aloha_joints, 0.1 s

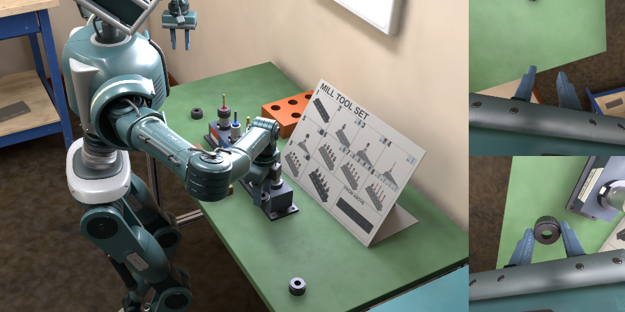R joints 103 67 -116 124 -94 76 -82, 362 -277 947, 0 0 -100, 66 75 0, 41. L joints 114 109 -103 128 -90 103 -88, 258 449 1027, -1 0 -100, -95 30 1, 34. Torso joints 433. Base. Camera 35 -1441 2014, 17 77 -61, 98 -21 0
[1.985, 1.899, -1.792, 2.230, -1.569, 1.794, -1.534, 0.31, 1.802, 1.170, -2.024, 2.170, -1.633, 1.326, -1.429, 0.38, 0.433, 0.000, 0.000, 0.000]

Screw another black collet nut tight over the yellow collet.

[1.985, 1.900, -1.793, 2.230, -1.569, 1.794, -1.535, 0.31, 1.824, 1.091, -1.975, 2.207, -1.583, 1.358, -1.483, 0.28, 0.433, 0.000, 0.000, 0.000]
